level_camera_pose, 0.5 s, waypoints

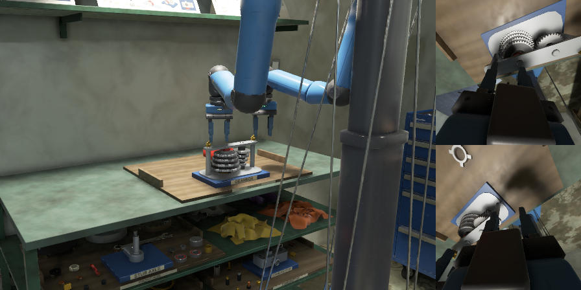R 177 315 1616, 0 100 -1, 100 0 8, 45. L 7 314 1500, 0 100 -1, 100 0 9, 46. Base. Camera 483, 0 22 98, 100 -1 0
R544579654500600499600500508045 L502578625500600499600500509046 B500500500

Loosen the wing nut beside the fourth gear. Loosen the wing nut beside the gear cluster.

R537575650500600500600500508046 L495575621500600500600500508046 B500500501
